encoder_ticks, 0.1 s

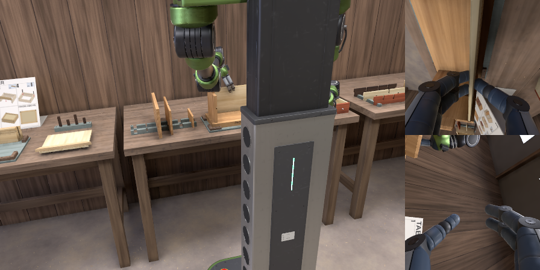R joints 40 15 83 85 -70 -106, 619 -388 1076, 55 62 56, -69 -4 72, 38, tips 0 -28 145, 12 27 147, -12 27 147. L joints -20 50 55 8 -63 -154, 746 -94 972, -9 -40 -91, 100 -4 -8, 1, tips 0 10 144, 12 -9 146, -12 -9 146. Torso joints 609. Base. Camera -927 416 1489, 89 -18 -41, -22 -97 -5
2504,2214,2988,3021,1247,847,38,0,-28,145,12,27,147,-12,27,147,1823,2611,2668,2138,1330,299,1,0,10,144,12,-9,146,-12,-9,146,609,0,0,2048

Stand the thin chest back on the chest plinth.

2504,2215,2986,3021,1247,846,38,0,-28,146,12,27,147,-12,27,147,1822,2612,2661,2137,1335,298,6,0,13,144,12,-12,146,-12,-12,146,609,0,0,2048
